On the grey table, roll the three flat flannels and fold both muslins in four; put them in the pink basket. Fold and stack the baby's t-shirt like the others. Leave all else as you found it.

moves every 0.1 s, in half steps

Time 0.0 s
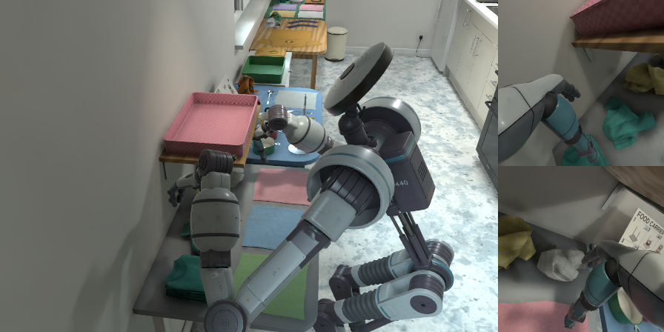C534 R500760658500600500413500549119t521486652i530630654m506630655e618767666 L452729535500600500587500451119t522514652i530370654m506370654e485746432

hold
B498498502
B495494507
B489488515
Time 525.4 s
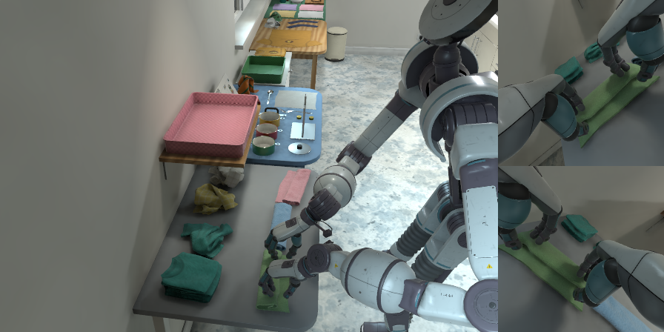C534 R528775522492600502400492496027t521534653i530582655m506582655e608741627 L523775483492600501595508469028t521466653i530418654m506418654e631689396

R500488500499500492500 L500488500499500492500
R490492501497500490500 L490492503497498490500
R480494501497500490500 L480494503497500490500
R476494504499500490500 L474496504499500490500
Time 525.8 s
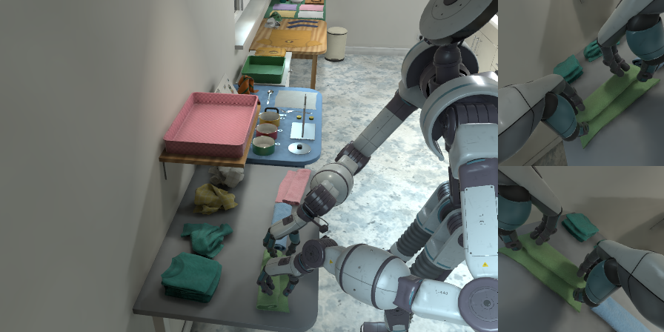C534 R527773522498600500400498496028t521534653i530582655m506582655e606740625 L522773484498600500595502469028t521466653i530417654m506417654e627688397

R474494504499500488500e476486494 L474494502499500488500
R474494504497500488500e476486494 L476494502499500488500
R474494504497500488500e478488494 L476492504499500488500
R476496504499500490500 L476496504499500490500
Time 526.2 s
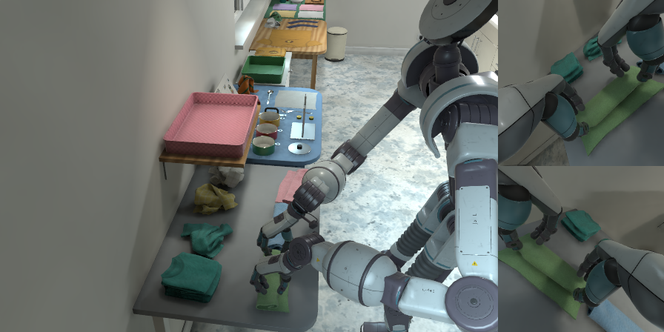C534 R522772523506600499400506496028t521534653i530582655m506582655e601738624 L517772484506600499595494469028t521466653i530417654m506417654e621690399

R476492504499502490500 L476494504497500490500
R486494501 L486496503
hold
hold
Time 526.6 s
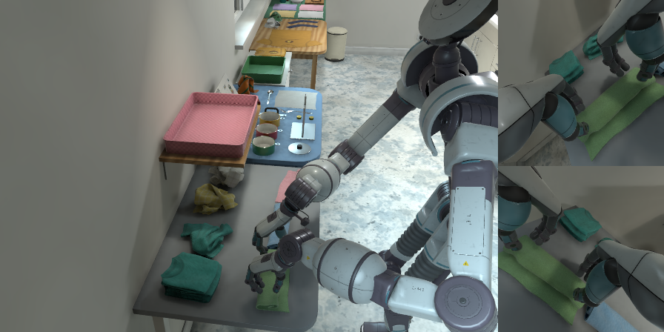C534 R519771523511599499401511497028t521534653i530582655m506582655e599737622 L514771485510599498594489469028t521466653i530417654m506417654e617692401

hold
hold
R490506501500498496500 L490506501500498496500
R480512503498498494500 L482512501500498494500
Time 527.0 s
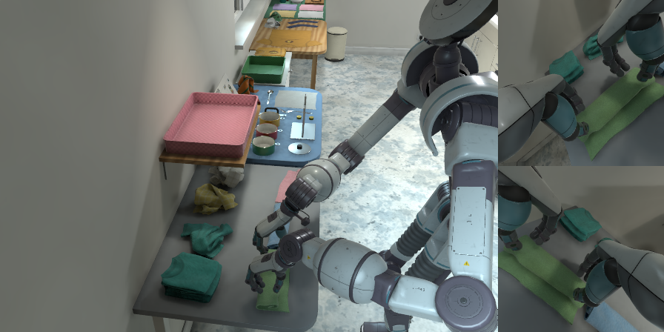C534 R519771523511599499401511497028t521534653i530582655m506582655e598736622 L514771485511599498595489469028t521466653i530417654m506417654e616692401

R474514504497498492500 L476514504499498492500
R478514504 L478516504499500492500
R484512503500500496500 L486514503500500494500
R492516503500500496500 L494516502
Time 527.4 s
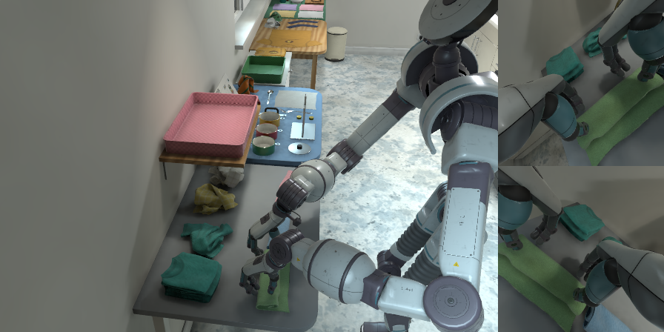C534 R515774524515599498401515496028t521534653i530582655m506582655e596735621 L510775485516599498594484470028t521466653i530417654m506417654e612697405

R496518500 L498516500
R498518500500500498500 L498518500500500498500
R500516500 L498518500
R500512500 L500514500
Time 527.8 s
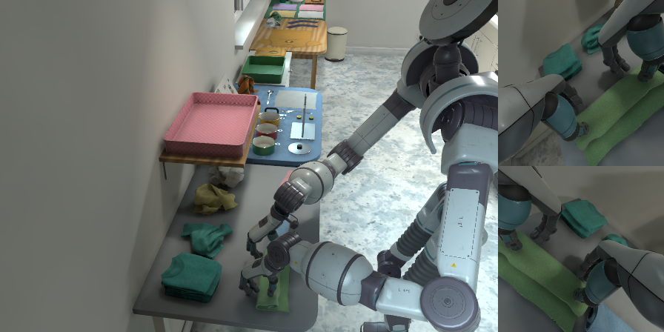C534 R514777524517598498402517496028t521534653i530582655m506582655e597736620 L509778485518598498594483470028t521466653i530417654m506417654e612699406

R500512500 L500512500
R502512500 L502512500
R502514500 L502514500
R500512500 L502512498
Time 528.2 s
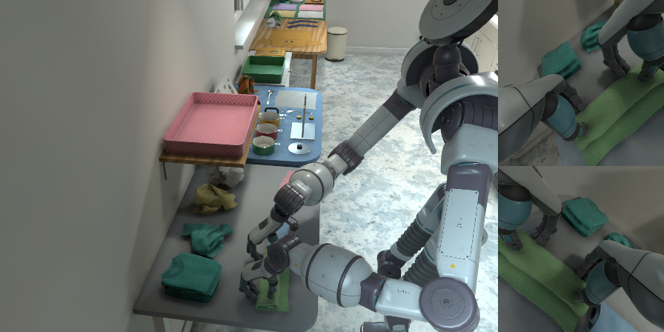C534 R515780524517598498402517496028t521534653i530582655m506582655e598736620 L510780485518598498594483470028t521466653i530417654m506417654e612700407

R500508500 L500508500
L500504500
hold
Li500500501
Rt500502500i500498500m500497500 Lt500499500m500501500
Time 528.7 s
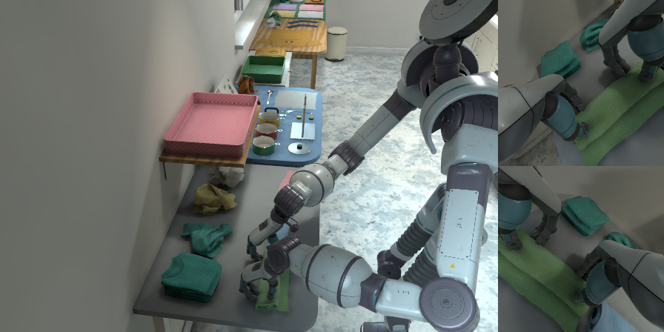C534 R515781524517598498402517496027t521534653i530582655m506582655e598736620 L509781485517598498594483470028t521466653i530418655m506417654e612700407

Rt500506500i500495500m500494500 Lt500495500i500504500m500504500
Ri500495500 Li500506500
Rt500505500i500495500m500494500 Li500506500m500504500
Rt500505500i500495500m500494500 Lt500496500i500505500m500504500
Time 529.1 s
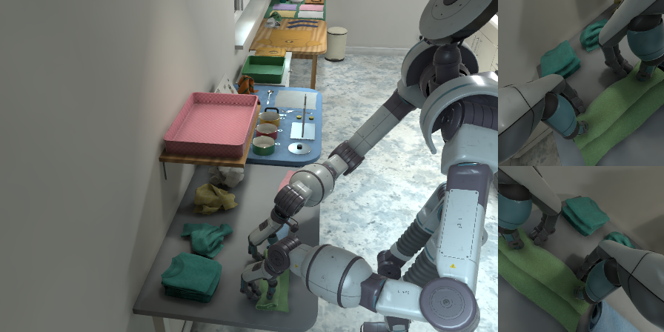C534 R515781524517598498402517496016t521539654i530576655m506575655e598737620 L510781485517598498594483470019t521463653i530424655m506422654e612700407

Rt500505500i500494500m500494500 Lt500496500i500506500m500504500
Rt500506500i500494500m500494500 Lt500495500i500506500m500504500
Rt500507499i500494499m500494499 Lt500494500i500506500m500504501
Rt500507499i500493499m500493499 Lt500494499i500506499m500504500
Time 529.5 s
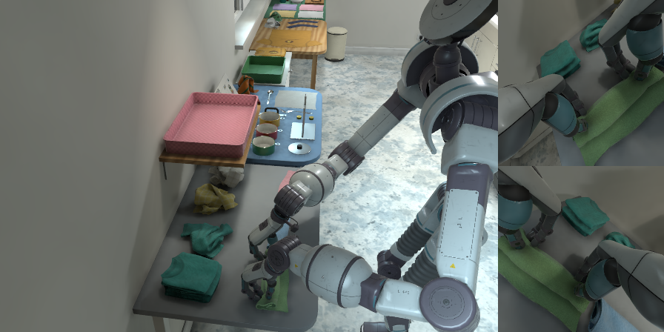C534 R515781524517598498402517496005t522543654i530570655m506568655e598736620 L510781485518598498594483470010t521459654i530431655m506427655e612700407

Rt500502499i500494499m500494499 Lt500493500i500507500m500505500
Ri500495500m500494499 Lt500498500i500506500m500506500
Ri500494500m500495499 Lt500498499i500507499m500505500
Ri500494499 Lm500506499
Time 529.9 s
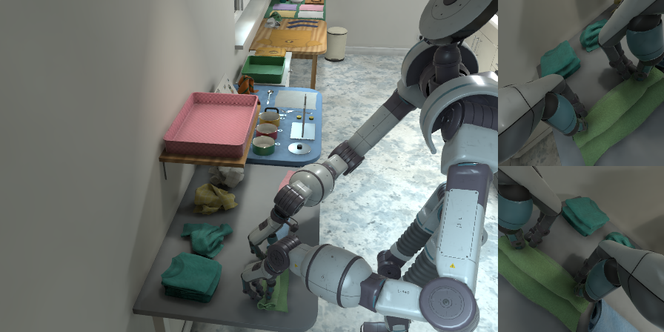C534 R514781524517598498402517496002t522541654i530565656m506563655e598736620 L509781485518598498594483470005t521460654i530436655m506434655e612700407

Rt500506499i500497499m500498499 Lm500506500
Rt500512497i500495497m500497498 Lt500496499m500503500
Rt501516496i499495498m500495498 Lt501492498i500505498m500500499
Rt501516495i499494497 Lt501487497i499508497m500501498
Lt501485496i499509497m500503498
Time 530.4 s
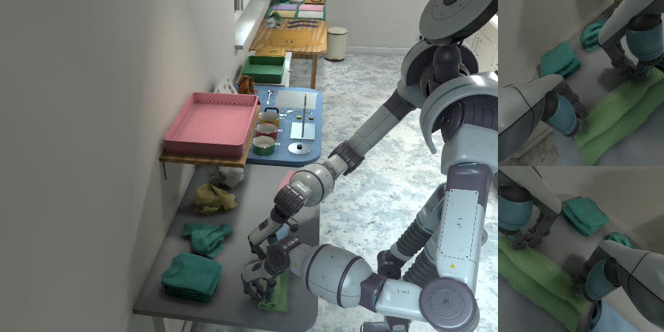C534 R514781524517598498402517496000t522541654i529562654m505561655e598736620 L510781485518598498594483470001t521458654i530437655m506436654e612700407

Rt501516495m501496498
Rt501517496
hold
hold
Ri500493497 Lt502485496
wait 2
R502496500500500506500e501498510 L504496498500500506500
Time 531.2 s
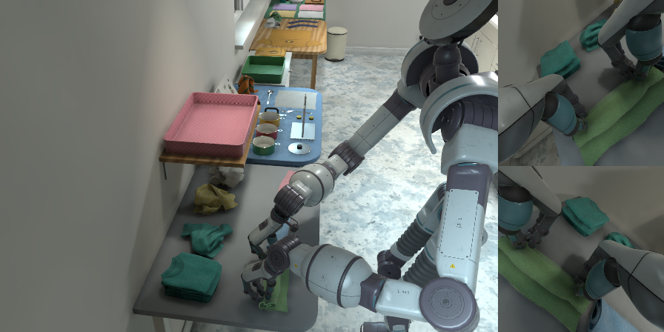C534 R514781524517598498402517496000t522542654i530561654m506561655e598736620 L510781485518598498594483470000t521458654i530438655m506437654e612700407

R506488500501500512500 L506488498501500512500
R508484499501500516500 L508482497501500516500
R510484499503500514500 L508480497501500516500
R512482499503500512500 L510480497503500514500
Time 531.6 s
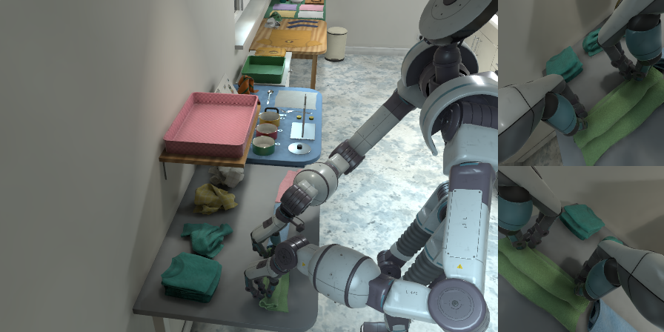C534 R515778524508600499400508496000t522542654i530561654m506561655e599737623 L511778485508600499595492470000t521458654i530438655m506438654e617698404

R514480499503500512500 L514482499503500512500e519478481
R516484499501500510500 L514484497501500510500
R516482497501500510500 L516482499501500510500
R514480497503500510500 L514480497501500510500
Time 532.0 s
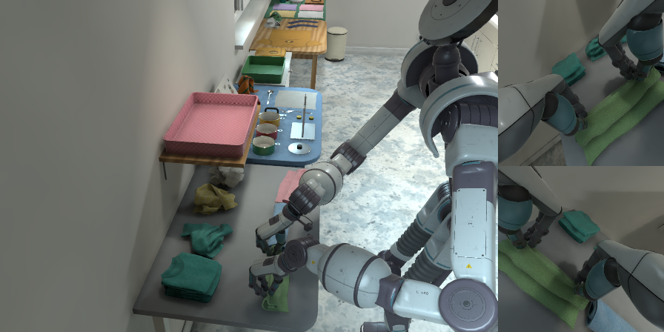C534 R518774523501600500400501496000t522542654i530561654m506561655e601738624 L513774485501600500595499470000t521458654i530437655m506438654e621694401

R514480499503500510500 L516480499501500508500
R512474499 L512474497500500506500
R508464499500500504500e492492505 L508464499500500504500
R506458500500500504500 L506458500500500504500
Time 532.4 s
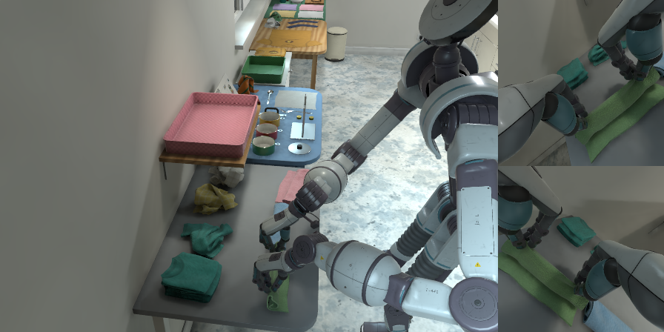C534 R520768523496600500400496496000t522542654i530561654m506561655e602738625 L515769485496600500595504470000t521458654i530437655m506438654e623690398

R506458500502500504500 L506458500500500504500
R508460499502500502500 L508460499
R506458498502500504500 L508458497502502502500
R506458500 L506456498502500504500
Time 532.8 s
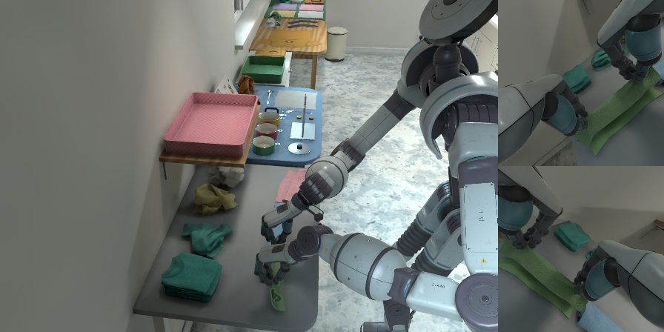C534 R521759523493600501400493496000t522542654i530561654m506561655e600737625 L517760484493600501595507470000t521457654i530437655m506438654e624683395

R508462497500500502500e488492501 L506462500500500504500
R504474500e490494503 L504474500
R502490500
hold
